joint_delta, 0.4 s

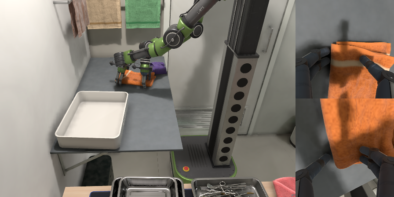R joints -27 3 84 20 -70 129, 441 -21 26, -6 -22 -97, -26 -94 23, 63, tips 0 -41 146, 12 40 147, -12 40 147. L joints -18 31 37 60 -65 61, 609 -73 28, 19 -28 -94, -29 -93 22, 64, tips 0 41 146, 12 -40 147, -12 -40 146. Torso joints 845. Base. Camera 465 1296 781, -2 -83 -56, -100 3 -1

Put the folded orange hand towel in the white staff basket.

R508494497503504490438t500537489i500470493m500470493 L493511470510514485447t500468492i500525495m500526496 B500500500
